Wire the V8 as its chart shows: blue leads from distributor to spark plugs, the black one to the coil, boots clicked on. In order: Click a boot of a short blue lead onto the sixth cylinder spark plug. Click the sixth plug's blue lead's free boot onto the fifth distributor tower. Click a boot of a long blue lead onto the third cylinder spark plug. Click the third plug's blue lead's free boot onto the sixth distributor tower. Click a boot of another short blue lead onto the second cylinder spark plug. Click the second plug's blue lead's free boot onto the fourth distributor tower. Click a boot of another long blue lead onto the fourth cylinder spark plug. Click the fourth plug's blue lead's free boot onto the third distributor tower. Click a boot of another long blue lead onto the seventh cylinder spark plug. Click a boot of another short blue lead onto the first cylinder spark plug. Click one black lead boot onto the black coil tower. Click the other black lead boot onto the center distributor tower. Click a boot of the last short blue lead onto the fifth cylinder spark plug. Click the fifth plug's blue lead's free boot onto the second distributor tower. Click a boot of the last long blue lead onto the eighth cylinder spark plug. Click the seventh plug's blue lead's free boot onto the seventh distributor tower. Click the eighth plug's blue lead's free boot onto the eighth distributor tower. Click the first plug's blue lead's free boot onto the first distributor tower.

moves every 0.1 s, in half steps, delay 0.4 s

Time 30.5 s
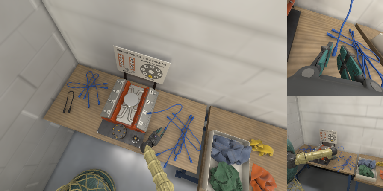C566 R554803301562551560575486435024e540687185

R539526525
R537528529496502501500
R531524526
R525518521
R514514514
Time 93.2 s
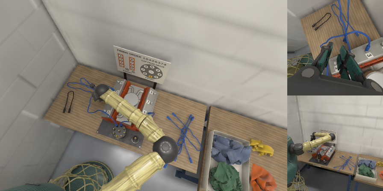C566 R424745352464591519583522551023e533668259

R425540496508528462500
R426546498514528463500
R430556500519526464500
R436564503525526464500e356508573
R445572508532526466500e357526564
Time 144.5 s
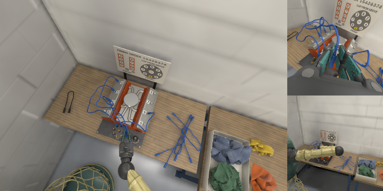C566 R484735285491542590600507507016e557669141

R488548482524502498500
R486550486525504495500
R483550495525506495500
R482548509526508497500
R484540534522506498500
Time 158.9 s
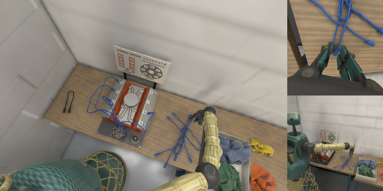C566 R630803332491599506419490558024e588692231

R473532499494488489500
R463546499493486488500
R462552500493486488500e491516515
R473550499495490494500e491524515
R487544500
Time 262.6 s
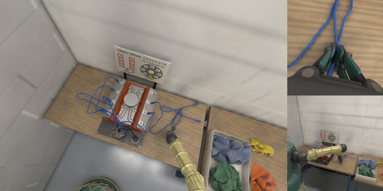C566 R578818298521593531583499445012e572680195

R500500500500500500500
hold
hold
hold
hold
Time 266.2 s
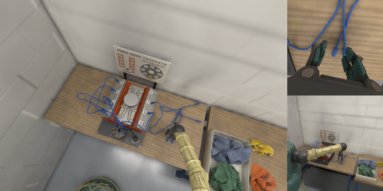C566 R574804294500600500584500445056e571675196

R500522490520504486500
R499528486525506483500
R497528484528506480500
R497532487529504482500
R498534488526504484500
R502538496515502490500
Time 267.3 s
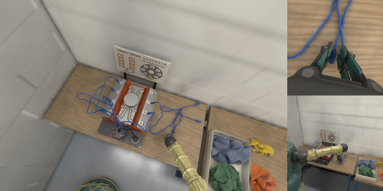C566 R574816291520594528580500441025e574677192

hold
hold
R503510500502500499490
R503508500502500499490
R503508500503500500490
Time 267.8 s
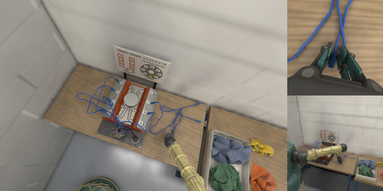C566 R574819291521594528580500440025e573678193

R500508500503500500492
R501508502502500499492
R501508502500500500492
R501508502500500500500
hold
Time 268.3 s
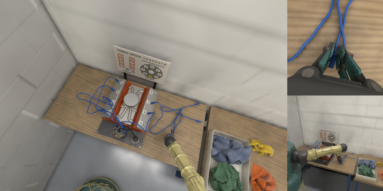C566 R575819292521594528580500440016e573677193

hold
R502484506
R507458512503500500500
R511434520504500499500
R515420529506500498500
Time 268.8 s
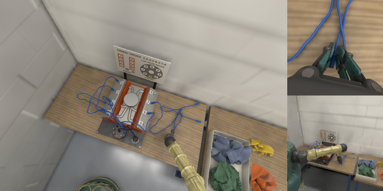C566 R575819292521594528580500440016e573677193

R524414542507498499500
R531412554510498500500
R539408564513500500500e504484486
R545406569514500499500e502488493
R551406572519498498500
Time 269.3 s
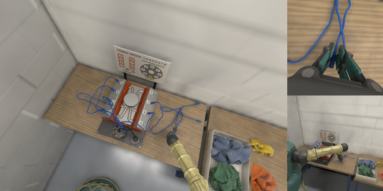C566 R577807296521593531580501440016e575673188

R552406574519498498500
R549404571519500498500
R544398567522500498500
R541394560522498498500
R536386554523498497500
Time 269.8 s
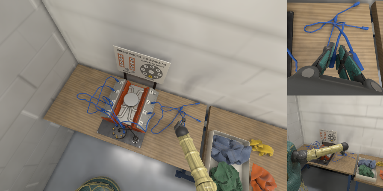C566 R590780315521588543581509442016e575667186

R529382546523498497500
R524378540522498498500
R520374531522500498500
R513370523523500497500
R506368513522498498500
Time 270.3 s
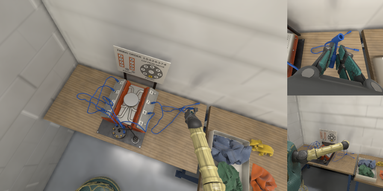C566 R603752332521578559582519446016e575663185

R499368508520498499500
R494368502520498499500
R490368498519498498500
R487370493519500498500
R485372491516500497500
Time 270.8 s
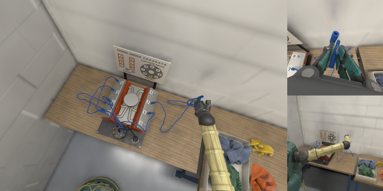C566 R608722338521566572583527451016e577658180

R484378490513498497500e506502479
R483388488512498498500
R484404490
R482414491506500501500
R484428493
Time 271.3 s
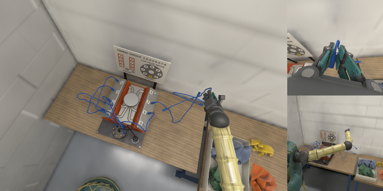C566 R608687338521553582583534456016e579654171

R487444493502500499500
R490470498
R493492501
hold
hold
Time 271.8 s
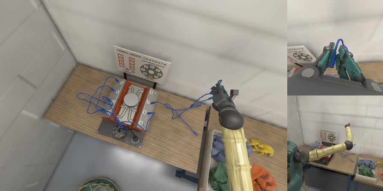C566 R606659335521548585584536459016e578650168

R497502497
hold
hold
hold
hold
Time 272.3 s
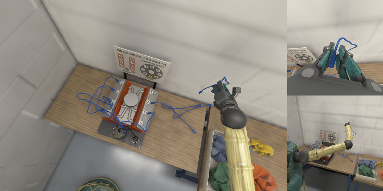C566 R605657335521548585584536459016e578649168

hold
hold
hold
hold
hold
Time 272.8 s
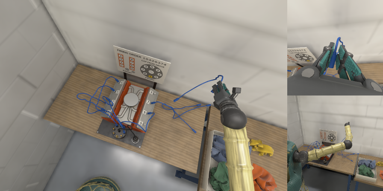C566 R605657335521548585584536459016e578650168

hold
hold
hold
hold
hold
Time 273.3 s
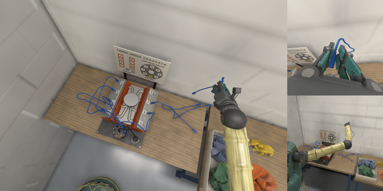C566 R605657335521548585584536459016e578650168

hold
hold
hold
hold
hold
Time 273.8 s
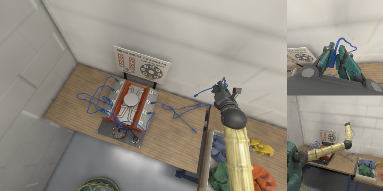C566 R606657335521548585584536459016e578650168

hold
hold
hold
hold
hold
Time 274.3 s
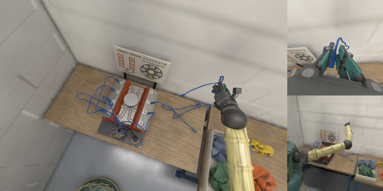C566 R606657335521548585584536459016e578650168

hold
hold
hold
hold
hold
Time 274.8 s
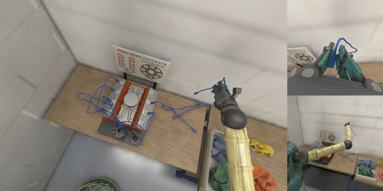C566 R606657335521548585584536459016e578650168

hold
hold
hold
hold
hold
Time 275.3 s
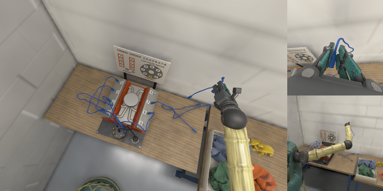C566 R605657335521548585584536459016e578650168

hold
hold
hold
hold
hold
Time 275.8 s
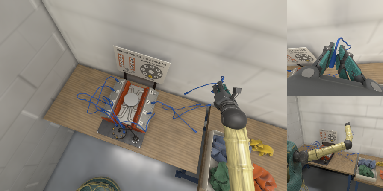C566 R605657335521548585584536459016e578650168

hold
hold
hold
hold
hold
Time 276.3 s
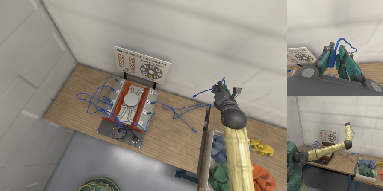C566 R605657335521548585584536459016e578650168

hold
hold
hold
hold
hold
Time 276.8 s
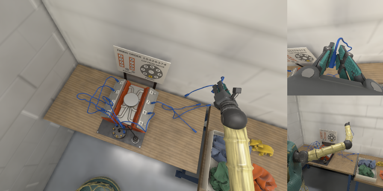C566 R605657335521548585584536459016e578650168

hold
hold
hold
hold
hold
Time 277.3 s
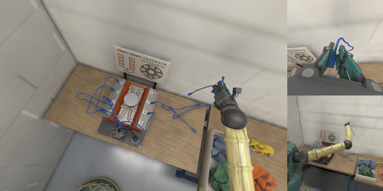C566 R605657335521548585584536459016e578650168

hold
hold
hold
hold
hold
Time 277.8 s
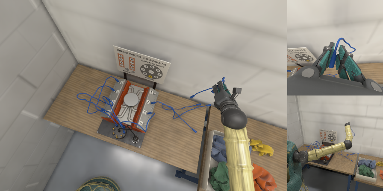C566 R606657335521548585584536459016e578650168

hold
hold
hold
hold
hold
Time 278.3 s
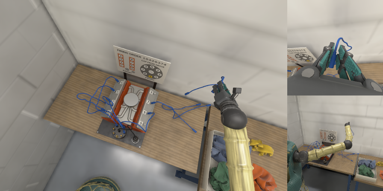C566 R605657335521548585584536459016e578650168

hold
hold
hold
hold
hold
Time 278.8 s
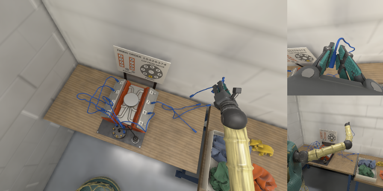C566 R605657335521548585584536459016e578650168

hold
hold
hold
hold
hold
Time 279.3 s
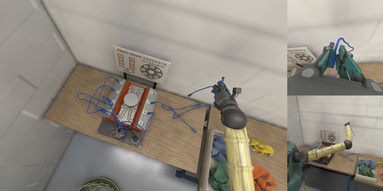C566 R605657335521548585584536459016e578650168

hold
hold
hold
hold
hold
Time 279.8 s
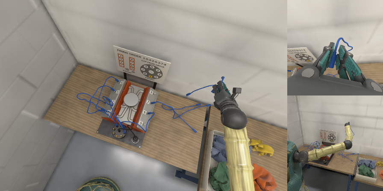C566 R605657335521548585584536459016e578650168

hold
hold
hold
hold
hold
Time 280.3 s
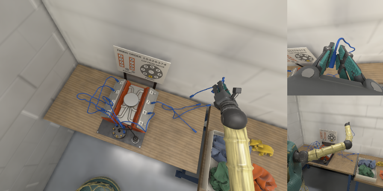C566 R605657335521548585584536459016e578650168

hold
hold
hold
hold
hold
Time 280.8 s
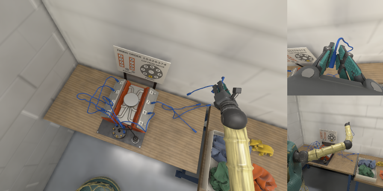C566 R605657335521548585584536459016e578650168

hold
hold
hold
hold
hold
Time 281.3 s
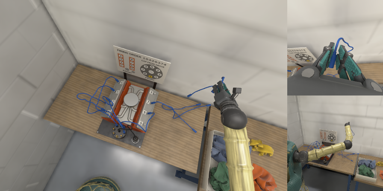C566 R605657335521548585584536459016e578650168

hold
hold
hold
hold
hold
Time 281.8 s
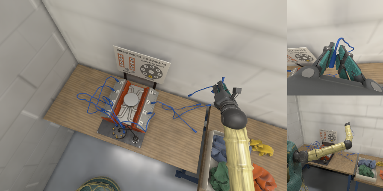C566 R605657335521548585584536459016e578650168

hold
B500500497
B500500485
B500500467
R502498490 B500500452
R507500487 B500500445
R511504491 B500500446
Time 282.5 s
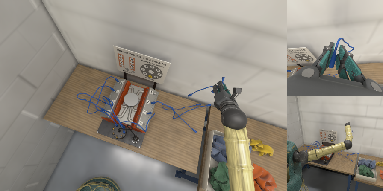C566 R607657334522548585584536459016e579650164

B500500456
B500500472
R499504506
R492500509
hold
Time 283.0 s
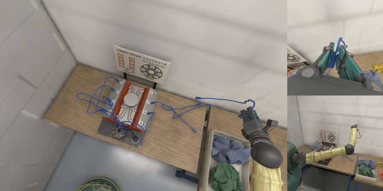C566 R640656291536547580575536445016e583651130

hold
hold
hold
hold
hold
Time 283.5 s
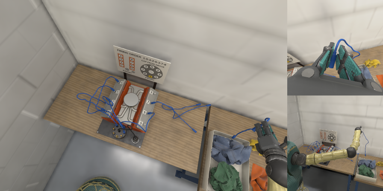C566 R648658284539548579573536442016e583650127

hold
hold
R489496499
hold
hold
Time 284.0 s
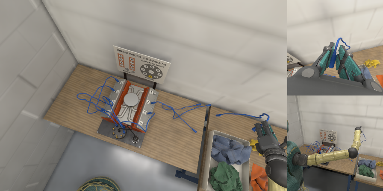C566 R647657284539548579573536442016e583649127

hold
R497504500
hold
hold
hold
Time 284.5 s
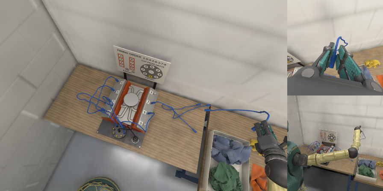C566 R646656284539547579573536442016e583649127

hold
R499502498502500499500
hold
hold
hold
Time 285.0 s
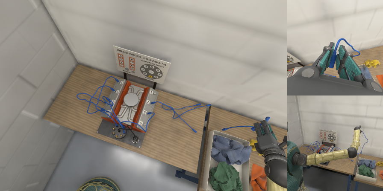C566 R646657284539548579573536442016e583649127

hold
hold
hold
hold
hold
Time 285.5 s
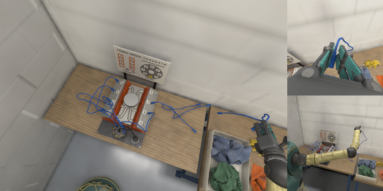C566 R646657284539547579573536442016e583650127

R477522503497500500500
R453542505494498499500
R437556508493494498500
R428560509492492496500
R418568513492490493500
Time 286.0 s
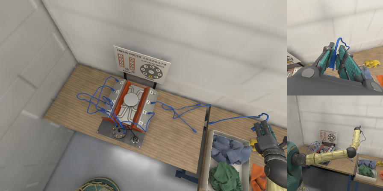C566 R646657284539547579573536442016e583650126

R409578515494486489500
R403584517496482488500
R400588516496480485500
R400588519498478481500
R402590522501476482500
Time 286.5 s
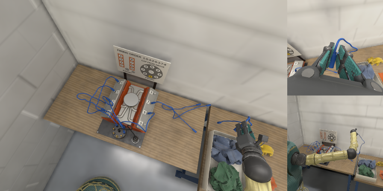C566 R628674287537551578578529444016e584654124

R404592524502474483500
R408594526504472486500
R415592528507472489500
R422590527511474494500
R432584524513478500500
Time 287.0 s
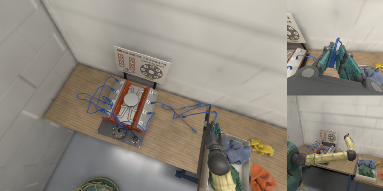C566 R601697292529548583591514460016e585659125

R444578522514482504500e503536529
R455562521515486509500e502538524
R458542518513490510500e501544520
R462536513512494508500e502548509
R463528512513496510500
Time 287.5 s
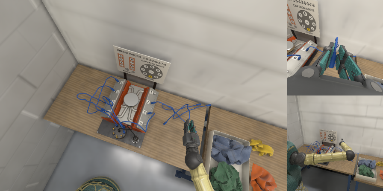C566 R579721300512539591598510482016e586667133

R466528509514498511500e498556504
R469532507514498511500e498554507
R472530507516500510500e497558505
R473532504517500512500e497554505
R467534504518502513500
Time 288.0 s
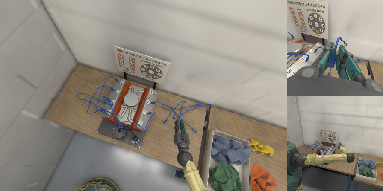C566 R569733305503529596597520491016e586679137

R457536504521502514500
R450536505524504514500
R446540500530506515500
R436546498534506514500
R429552495537508514500
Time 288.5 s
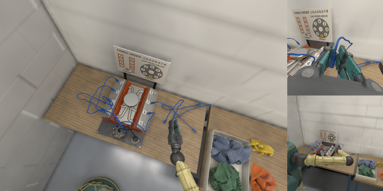C566 R562741306501516599595531494016e585690138

R423554493540510511500
R421552492540510509500
R427548492535510505500
R435544496530510502500
R446540500523508500500
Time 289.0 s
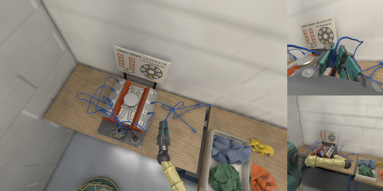C566 R547753306506490599590544500016e581709146

R458534503517506499500e465554533
R477518503
hold
R500498500
hold
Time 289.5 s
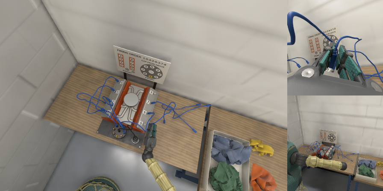C566 R529766304514462591588547506016e571728160

hold
hold
hold
R500500500
hold
